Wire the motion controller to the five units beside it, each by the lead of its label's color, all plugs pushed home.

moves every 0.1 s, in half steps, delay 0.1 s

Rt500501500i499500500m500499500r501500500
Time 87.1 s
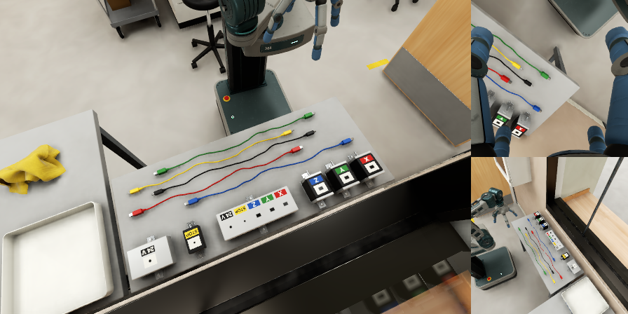C567 R539600380500600500596500527160t500407658i593500658m500593658r407500658e495544435

Rt500513501i496500500m500496500r504500500
Rt500534506i475500507m500475507r525500507
Rt500536504i474500506m500474506r526500506
Rt500533500i476500505m500476505r526500505
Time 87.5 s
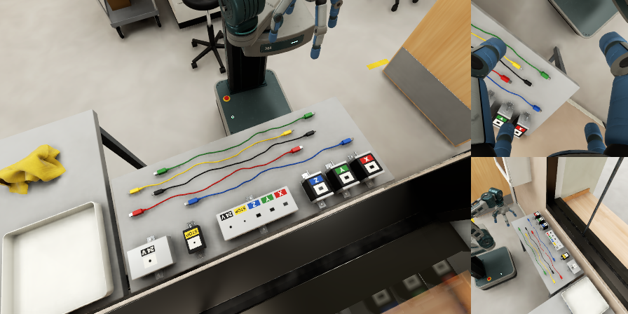C567 R539600380500600500596500527120t500436663i575500663m500575663r425500663e495544435

Rt500522495i485500501m500485501r527500502
Rt500513495i489500499m500489499r526500500
Ri491500499m500491499r526500498
Ri491500498m500491498r526500496
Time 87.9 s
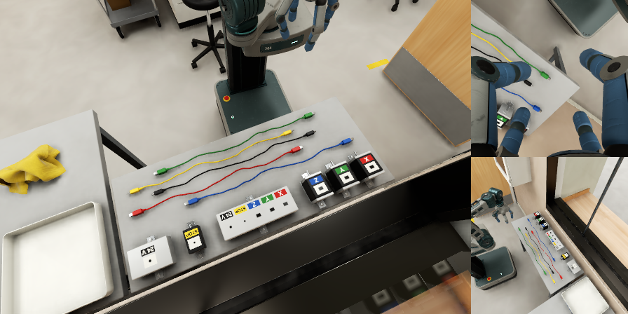C567 R539600380500600500596500527082t500458658i560500663m500560663r452500664e495544435

Ri491500498m500491498r525500494
Ri491500497m500491497r524500492
Ri492500497m500492497r524500490
Ri492500497m500492497r523500489
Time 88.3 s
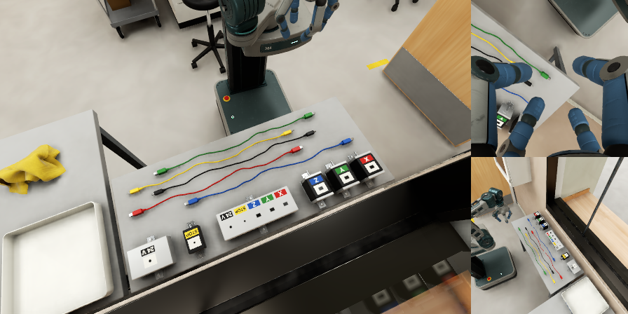C567 R539600380500600500596500527071t500459657i549500661m500549661r481500657e495544435

Ri493500497m500493497r521500487
Rr520500485 B505500500
Rr519500484 B516500500
Rr517500483 B531500500
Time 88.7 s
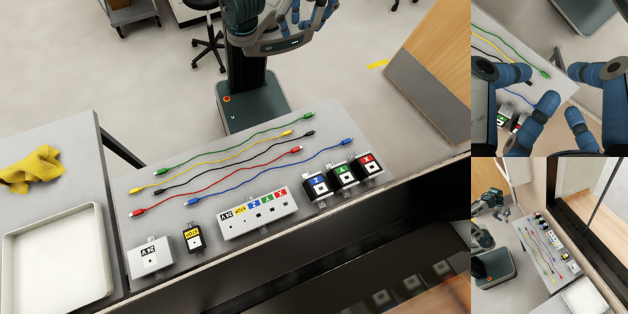C567 R540600379500600500596500527063t500459657i541500658m500541658r507500642e495544434

Rr512500485 B544500500
Rr508500487 B553500499
Rr504500490 B555500499
Rr503500491 B553500499
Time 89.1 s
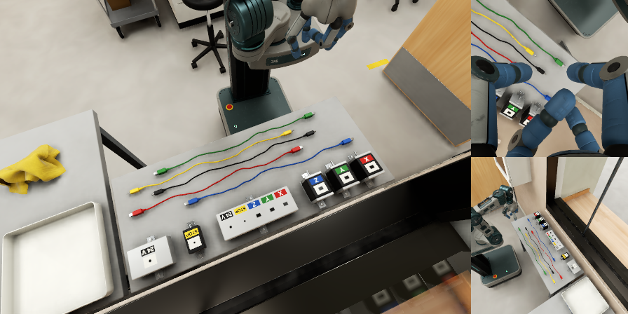C567 R546600357500600500596500526063t500459657i541500657m500541657r523500623e501544411

Rr502500491 B545500500
Rr501500491 B533500500
Rr501500492 B518500500
Rr500500492
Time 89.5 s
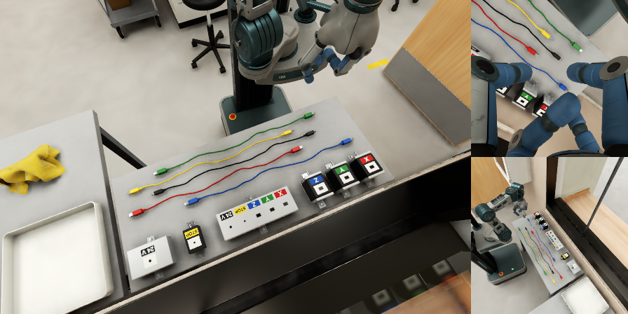C567 R550600342500600500596500526063t500459657i541500657m500541657r524500614e505544398

Rr500500492
Rr499500492
Rr499500492
Rr499500493
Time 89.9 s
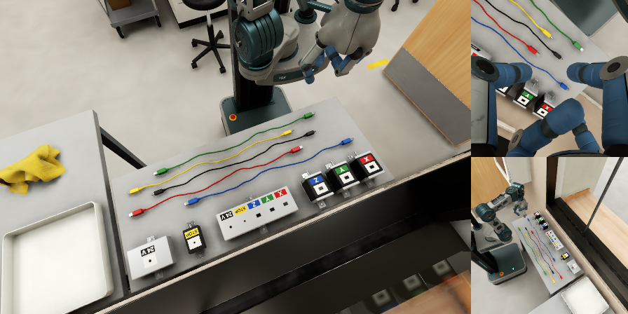C567 R550600342500600500596500526063t500459657i541500657m500541657r524500603e505544397

hold
hold
Rt500511500i488500500m500488500
Rt500519500i490500502m500490502
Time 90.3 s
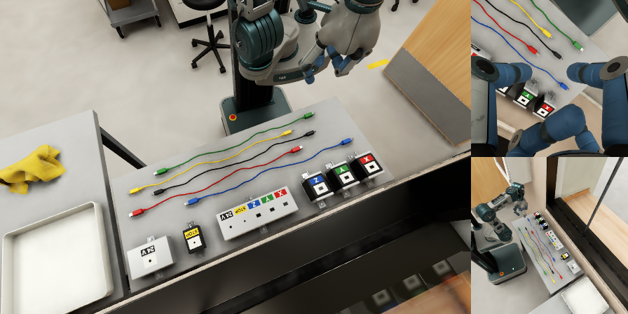C567 R550600342500600500596500526058t500461657i539500657m500539657r523500598e505544397

Ri477500492m500489502
Rt500509500i477500491m500487500
Ri478500490m500489499
Ri479500487
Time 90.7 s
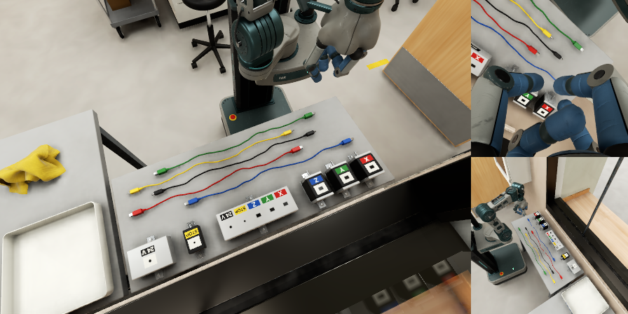C567 R550600342500600500596500526029t500477657i516500651m500526659r523500598e505544397

Ri481500486
Ri482500485
Ri483500484
Ri485500483
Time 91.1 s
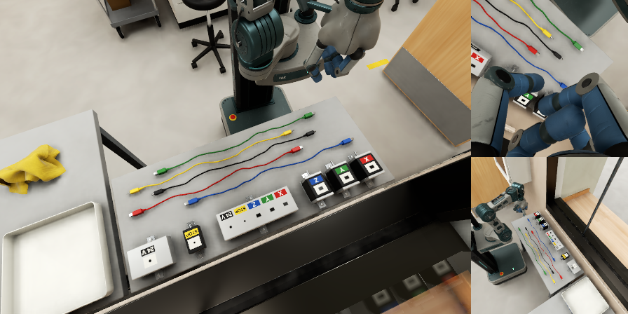C567 R550600342500600500596500526024t500478657i494500636m500521658r523500598e505544397

Ri487500482
Ri488500482
Ri491500484
R498506496502506498500i492500485e489494491
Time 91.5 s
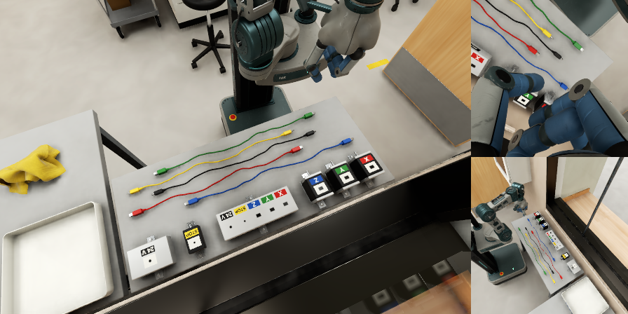C567 R550600342500600500596500526024t500478657i483500623m500521658r522500595e505544397

R498516498503514494500e482492484
R498532500507528485500i492500485e487496487
R500550500510540479500e491500495
R502568496518552476500
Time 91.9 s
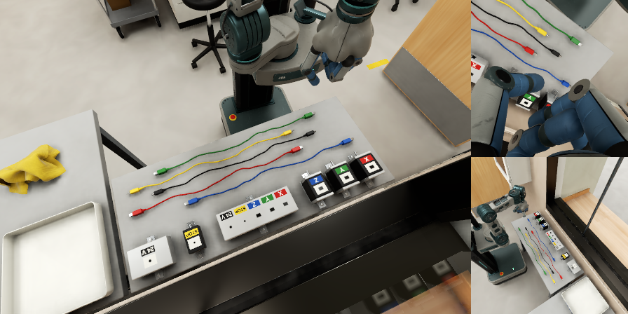C567 R549604342507600503599493512023t500478657i483500622m500521658r522500595e503543395

R498580496523560472500
R497590494527564471500
R497596494532566473500
R497600494538566474500
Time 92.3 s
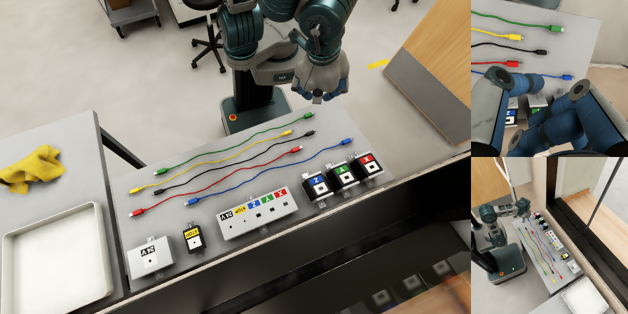C567 R550624341531594514589476461023t500478657i483500622m500521658r522500595e501543391

R497604494540564476500
R499606494544560478500
R499606494546556480500
R499602494543548484500
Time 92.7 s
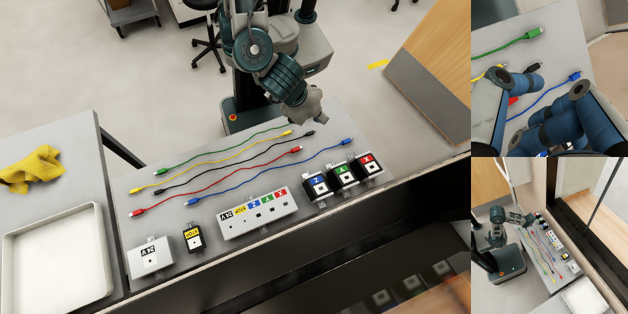C567 R551643341551583523563481425023t500478657i483500622m500521658r522500594e500546379

R500594496537540489500
R500578496527528491500e481556427
R500560498518518494500
R500538500508510497500
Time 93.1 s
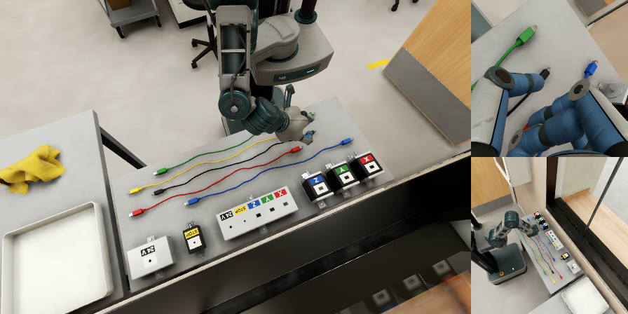C567 R551662340565571527540499408023t500478657i483500622m500521658r522500594e496560357

R500522500
R500510500500500502500
hold
hold
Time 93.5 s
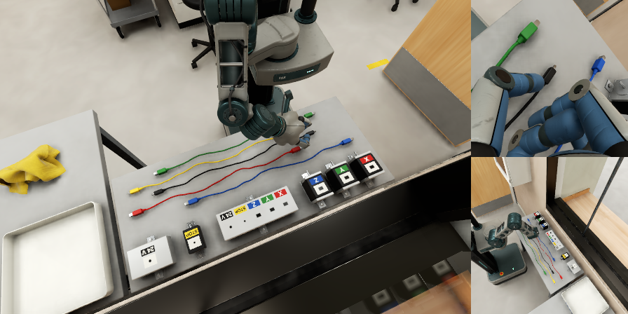C567 R551665340565571527538500408023t500478657i483500622m500521658r522500594e496562355

hold
R508506503
R517514506500502500500
R523520510
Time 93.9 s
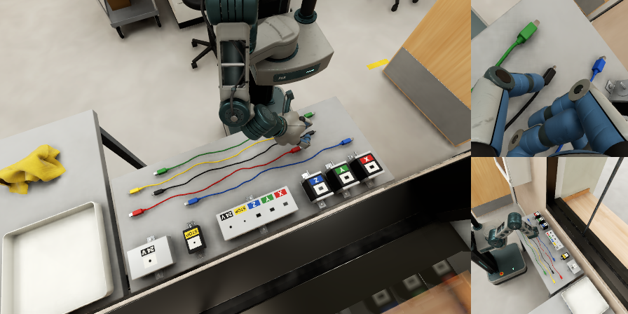C567 R553667340565571527538500407023t500478657i483500622m500521658r522500594e497562354

R523522512500502498500
R523524512
R519524508498502500500
R515520507
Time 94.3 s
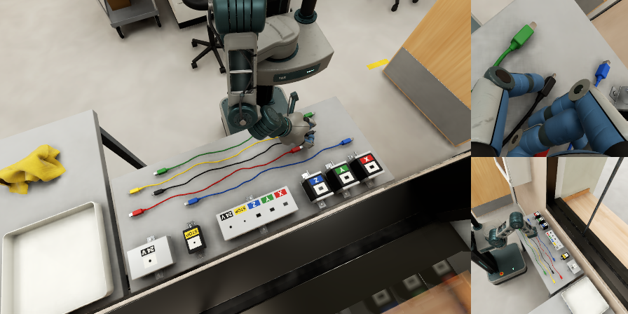C567 R557671342566570526537500407023t500478657i483500622m500521658r522500594e499564352

R509514505
R504510502
R502506500
hold
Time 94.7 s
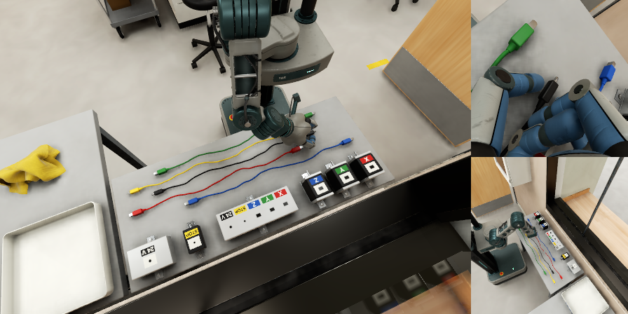C567 R559674343566571525537499407023t500478657i483500622m500521658r522500594e501566350

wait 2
Rt500519496m500484494
hold
Rt500518495m500485493
Rt500521490m500483491
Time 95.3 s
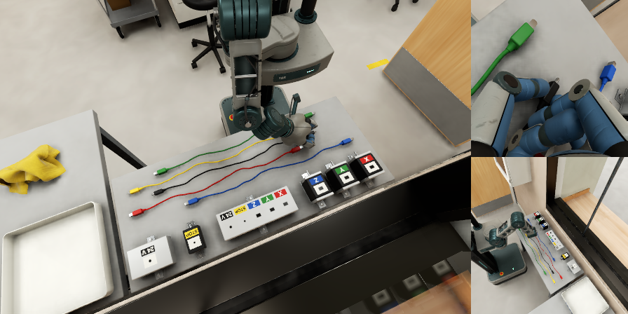C567 R559674343566571525537499407008t500488657i483500622m500515657r522500594e501566350

Rt500523488
Rm500481489
Rt500519489m500478488
Rt500516490m500475486
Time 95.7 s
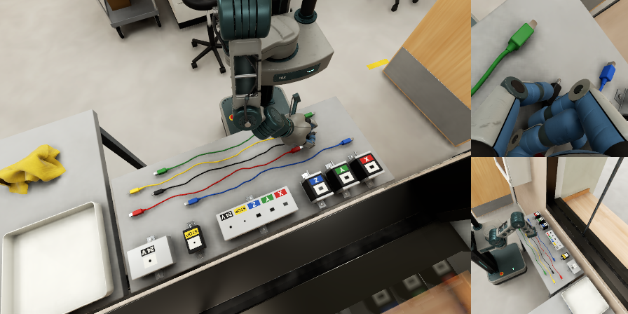C567 R559674343566571525537499407006t500494656i483500622m500520659r522500594e501566350

hold
hold
R500496500
R500490500
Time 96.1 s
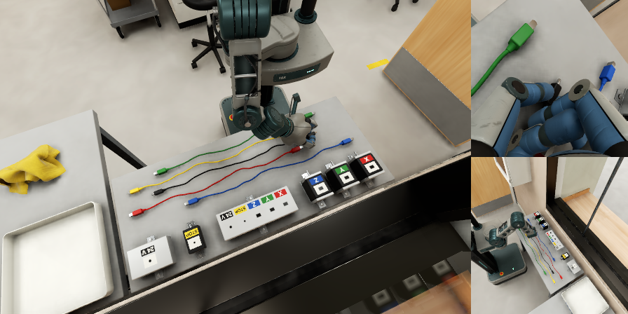C567 R559674343566571525536499407006t500494656i483500622m500520659r522500594e501566350

R500480500
R500470500
R500466500
R500468500
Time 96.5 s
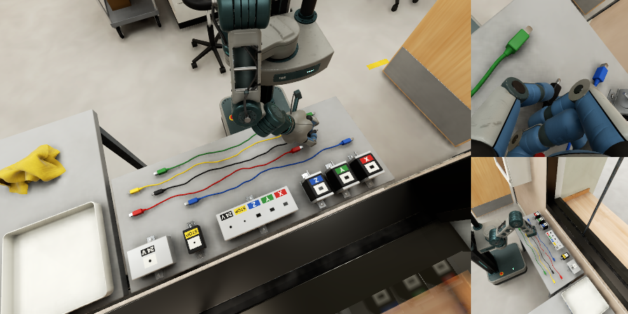C567 R559669343566571525536499407006t500494656i483500622m500520659r522500594e501563352

R500474500
R500482500
hold
R502498500
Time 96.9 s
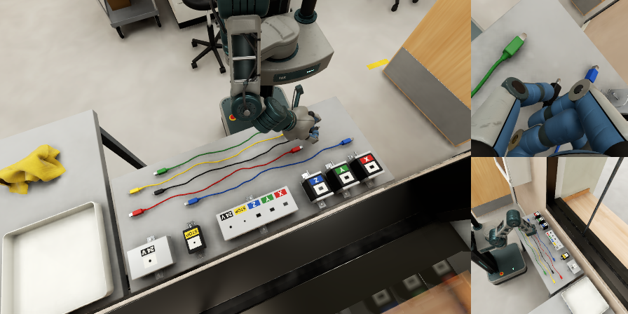C567 R558664343566571525536499407006t500494656i483500622m500520659r522500594e500559356

hold
hold
R496494496497500506500
R493484491491500513500
R489470485484498526500
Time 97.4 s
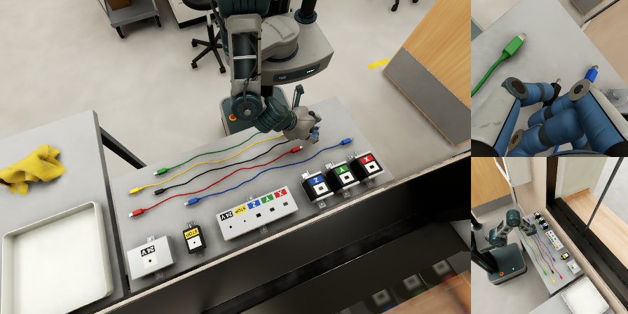C567 R558664343565572525536499407006t500494656i483500622m500520659r522500594e501558357

R482458478477498538500
R475446468471498551500
R468440459465498559500
R461442449463498560500
